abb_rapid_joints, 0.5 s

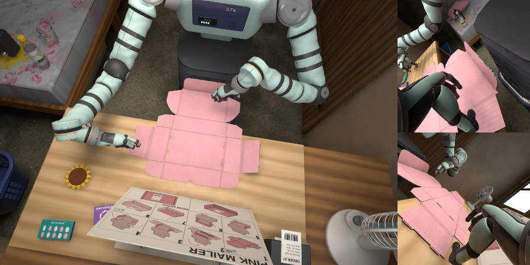R joints 53 28 15 64 131 -136 -27, 578 -236 817, 0 42 -91, 0 91 42, 34, tips 13 8 92, 13 71 93, 5 37 62. L joints 48 41 -41 139 98 -114 43, 330 76 806, -3 21 -98, -17 96 21, 34, tips 13 -8 92, 13 -71 93, 5 -37 62. Torso joints 156. Base. Camera 820 -4 1600, -39 -1 -92, -14 99 5
T_ROB_R: MoveAbsJ [52.8,27.5,15.1,64.2,131.1,-135.6,-27.3], vmax, fine, tool0;
T_ROB_R: g_MoveTo 33.6;
T_ROB_R: Set_thumb [12.7,7.6,92.4];
T_ROB_R: Set_index [12.5,70.9,93.2];
T_ROB_R: Set_middle [5.4,36.7,62.1];
T_ROB_L: MoveAbsJ [47.7,41.2,-41.0,139.2,98.1,-114.3,42.7], vmax, fine, tool0;
T_ROB_L: g_MoveTo 33.7;
T_ROB_L: Set_thumb [12.6,-7.5,92.2];
T_ROB_L: Set_index [12.8,-71.0,93.3];
T_ROB_L: Set_middle [5.1,-36.5,62.3];
Set_torso [155.7];
Set_base [0.0,0.0,0.0];

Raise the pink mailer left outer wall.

T_ROB_R: MoveAbsJ [51.9,27.0,15.8,63.6,129.8,-135.3,-29.1], vmax, fine, tool0;
T_ROB_R: g_MoveTo 33.5;
T_ROB_R: Set_thumb [12.4,7.5,92.8];
T_ROB_R: Set_index [12.5,70.7,93.2];
T_ROB_R: Set_middle [5.5,36.7,62.2];
T_ROB_L: MoveAbsJ [45.9,40.2,-41.7,138.1,95.8,-113.7,40.6], vmax, fine, tool0;
T_ROB_L: g_MoveTo 34.0;
T_ROB_L: Set_thumb [12.6,-7.4,92.1];
T_ROB_L: Set_index [12.8,-71.4,93.2];
T_ROB_L: Set_middle [5.1,-36.5,62.4];
Set_base [0.1,-0.1,0.0];
